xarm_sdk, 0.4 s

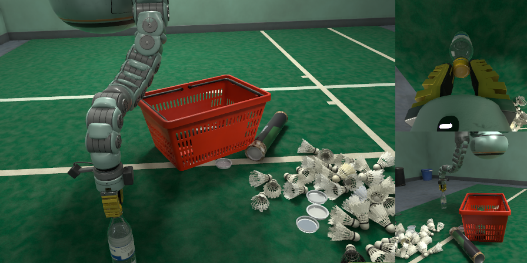R 427 -329 227, 0 -1 -100, -73 68 -1, 25. Camera 1049 -671 783, -61 64 -46, 74 68 -3
arm.set_servo_cartesian([426.8, -329.4, 227.3, -179.5, -0.2, -132.8])
arm.set_gripper_position(247)

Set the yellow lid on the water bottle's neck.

arm.set_servo_cartesian([426.7, -328.1, 222.1, -179.9, -0.4, -147.3])
arm.set_gripper_position(54)
